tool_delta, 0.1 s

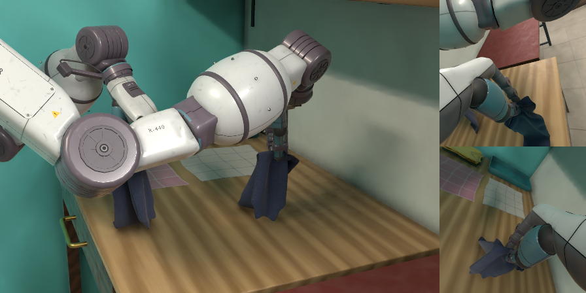R 133 376 1158, 0 100 0, -6 0 100, 0, tips 21 46 154, 30 67 155, 5 65 155. L -165 370 1060, 1 100 1, -77 0 64, 0, tips 22 -46 154, 31 -65 155, 4 -58 153. Base. Camera 543, 0 30 95, 100 -1 0

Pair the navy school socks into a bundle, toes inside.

Rt505541481i499476488m502486492 L508470526499500502500t504462482i497524488m503510494 B500500500
